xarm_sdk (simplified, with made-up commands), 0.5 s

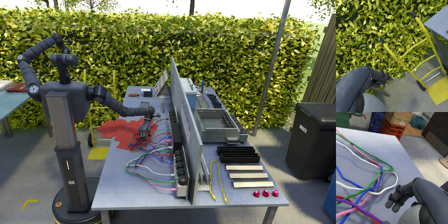R -59 -588 122, -16 -18 -97, -75 66 0, 22, tips 15 29 123, 24 66 124, 6 67 124, -10 40 65, -22 40 59. L 530 142 589, 0 0 -100, -100 0 0, 96, tips 15 12 123, 21 -106 124, 4 -106 125, -13 -107 122, -28 -104 102. Base. Camera -1493 -630 1081, 89 -7 -45, -6 -100 4
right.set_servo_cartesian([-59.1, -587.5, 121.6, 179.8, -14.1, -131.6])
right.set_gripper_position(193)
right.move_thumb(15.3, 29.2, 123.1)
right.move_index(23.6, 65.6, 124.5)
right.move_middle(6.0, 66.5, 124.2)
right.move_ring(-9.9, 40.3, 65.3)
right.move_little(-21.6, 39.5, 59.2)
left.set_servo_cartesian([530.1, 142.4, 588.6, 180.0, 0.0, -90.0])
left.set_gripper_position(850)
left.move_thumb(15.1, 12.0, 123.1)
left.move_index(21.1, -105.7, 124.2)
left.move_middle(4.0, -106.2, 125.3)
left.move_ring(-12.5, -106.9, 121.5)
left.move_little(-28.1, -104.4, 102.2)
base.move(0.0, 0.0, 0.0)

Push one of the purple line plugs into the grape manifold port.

right.set_servo_cartesian([-58.9, -587.4, 122.0, 179.8, -14.2, -131.5])
right.set_gripper_position(230)
right.move_thumb(14.7, 25.9, 124.0)
right.move_index(23.3, 67.4, 125.0)
right.move_middle(6.0, 67.2, 125.3)
right.move_ring(-9.7, 40.2, 65.7)
right.move_little(-21.2, 39.5, 59.4)
left.set_servo_cartesian([530.1, 142.7, 588.6, 180.0, 0.0, -90.0])
base.move(-0.1, 0.0, 0.0)
